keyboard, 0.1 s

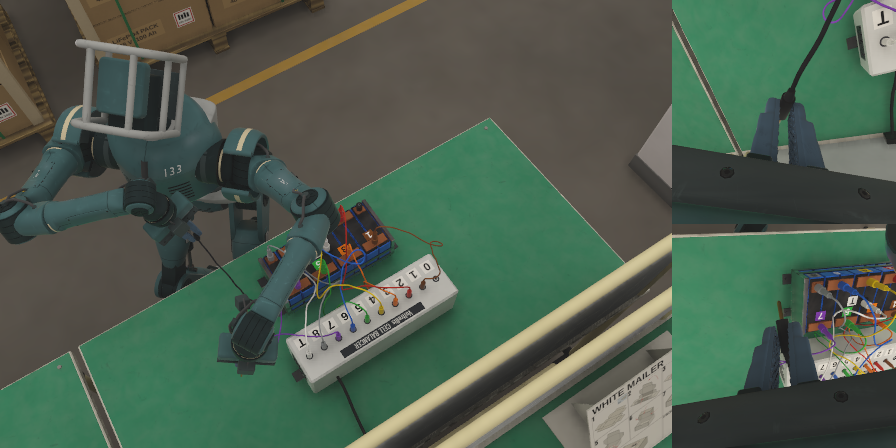R -387 1281 655, 28 96 8, 69 -26 67, 10. L -243 1256 347, -25 97 2, 97 25 -1, 10. Base. Camera 1617, -4 88 47, 100 4 0

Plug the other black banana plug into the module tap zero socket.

R> x10 L> x10
